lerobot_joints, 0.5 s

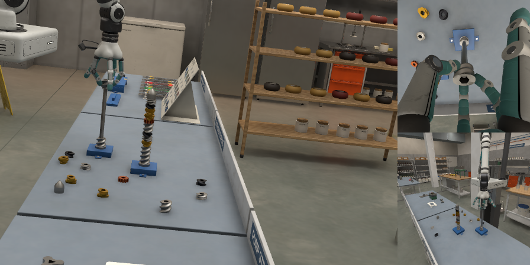R joints -51 25 127 0 28 11, 317 322 273, 0 0 -100, 76 65 0, 30, tips 0 -23 147, 100 -32 140, 14 19 146, -13 18 146, -89 -29 145. Torso joints 893. Base. Camera 824 -1738 677, -7 97 -25, 99 10 13
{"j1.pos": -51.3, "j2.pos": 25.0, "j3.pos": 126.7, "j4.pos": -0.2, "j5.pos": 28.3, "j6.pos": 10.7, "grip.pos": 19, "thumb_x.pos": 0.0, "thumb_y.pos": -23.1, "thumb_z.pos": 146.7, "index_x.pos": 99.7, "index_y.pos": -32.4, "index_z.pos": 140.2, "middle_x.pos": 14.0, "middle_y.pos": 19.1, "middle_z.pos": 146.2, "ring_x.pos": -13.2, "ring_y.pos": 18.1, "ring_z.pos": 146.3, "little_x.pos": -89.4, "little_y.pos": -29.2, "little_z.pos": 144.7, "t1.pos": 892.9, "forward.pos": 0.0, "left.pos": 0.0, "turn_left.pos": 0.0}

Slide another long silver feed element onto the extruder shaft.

{"j1.pos": -45.9, "j2.pos": 26.0, "j3.pos": 129.5, "j4.pos": 22.7, "j5.pos": 23.2, "j6.pos": -16.2, "grip.pos": 10, "thumb_x.pos": 0.0, "thumb_y.pos": -14.8, "thumb_z.pos": 143.1, "index_x.pos": 101.0, "index_y.pos": -32.7, "index_z.pos": 139.2, "middle_x.pos": 8.9, "middle_y.pos": 12.7, "middle_z.pos": 142.6, "ring_x.pos": -8.5, "ring_y.pos": 11.6, "ring_z.pos": 142.7, "little_x.pos": -89.1, "little_y.pos": -29.1, "little_z.pos": 144.8, "t1.pos": 892.9, "forward.pos": 0.0, "left.pos": 0.1, "turn_left.pos": 0.0}
